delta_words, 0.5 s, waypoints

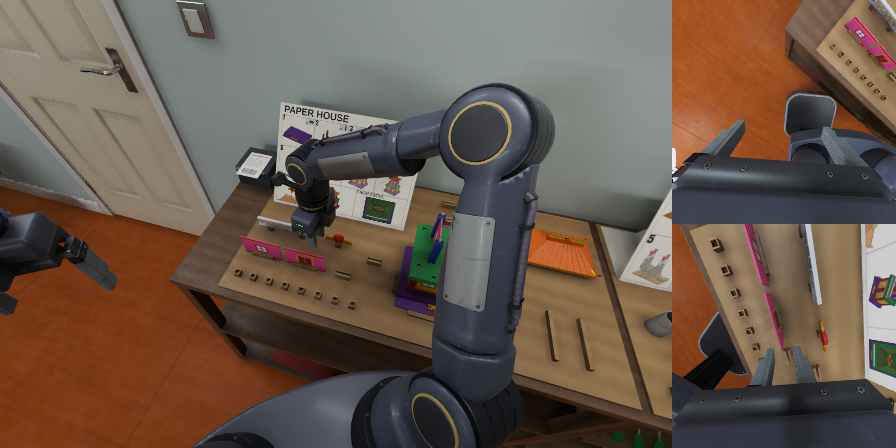R -47 579 429, 0 100 -1, 45 1 89, 26. L -367 366 181, 0 100 0, 96 0 29, 110. Base. Camera 727, 0 78 63, 100 0 0

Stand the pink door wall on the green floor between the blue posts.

R left 34 down 43 away 2 ccw 10 L right 0 B500500500
